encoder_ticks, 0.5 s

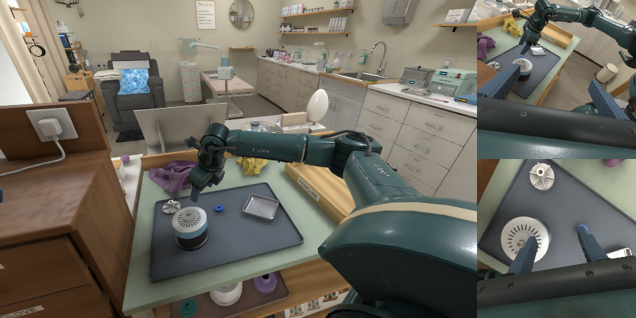R joints 74 59 -76 98 -108 73 18, 544 -308 945, 35 5 -93, 34 -94 8, 64. L joints 58 37 -32 106 -64 75 -30, 424 52 1173, -10 -93 -35, -99 7 10, 110. Torso joints 404. Base. Camera 97 -60 1356, 64 -57 -51, -66 -75 0
2890,2721,1183,3159,814,2878,2253,64,2703,2469,1686,3251,1322,2902,1708,110,404,0,0,2048

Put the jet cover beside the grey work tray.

2863,2700,1192,3313,642,2902,2657,64,2703,2469,1685,3251,1321,2902,1708,110,404,0,0,2048
